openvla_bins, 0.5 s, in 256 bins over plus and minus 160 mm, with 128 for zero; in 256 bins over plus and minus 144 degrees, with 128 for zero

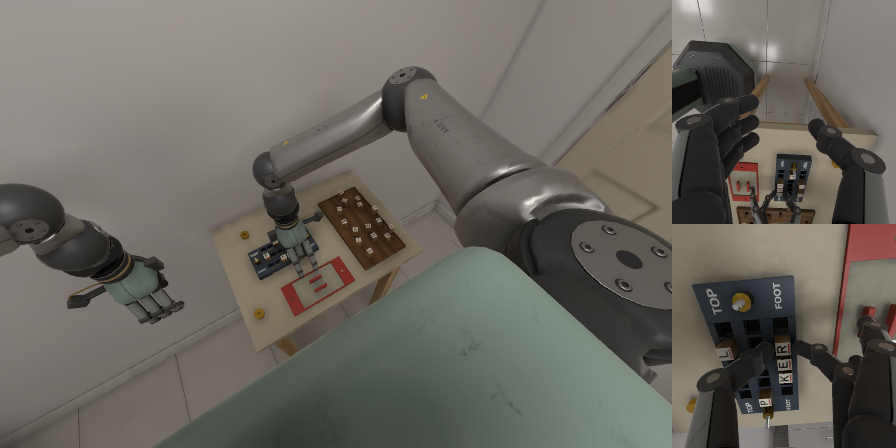R -121 78 746, 2 58 81, 52 69 -50, 19, tips 0 -20 144, 23 80 145, 0 17 146, -23 79 145. L -388 162 560, 0 56 83, -52 -71 48, 52, tips 0 35 145, 23 -34 147, 0 -34 147, -23 -34 147. Base. Head -31 56. Camera 1504, 0 -56 -83

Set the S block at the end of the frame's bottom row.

136 102 114 128 131 132 42 128 128 128 128 141 119 128 129 128 128 139 121 128 128 128 128 128 128 104 128 128 128 128 128 128 128 128 128 128 128 128 128 128 128 128 128
